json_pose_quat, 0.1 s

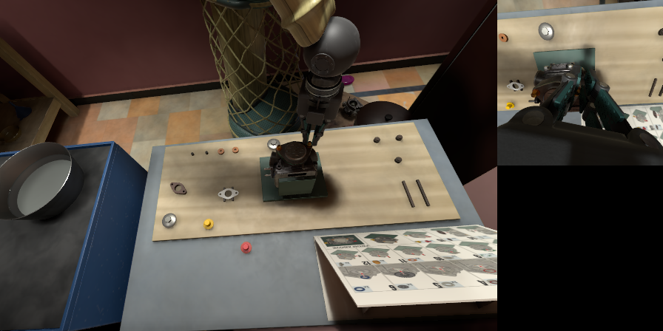R 631 -515 184, 0 0 -100, 91 41 0, 9. Camera 784 -843 670, -39 29 -87, 74 67 -10
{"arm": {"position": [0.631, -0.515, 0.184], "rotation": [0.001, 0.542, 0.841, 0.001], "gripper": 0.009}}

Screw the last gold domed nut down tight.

{"arm": {"position": [0.642, -0.514, 0.182], "rotation": [0.000, 0.723, 0.691, 0.001], "gripper": 0.007}}
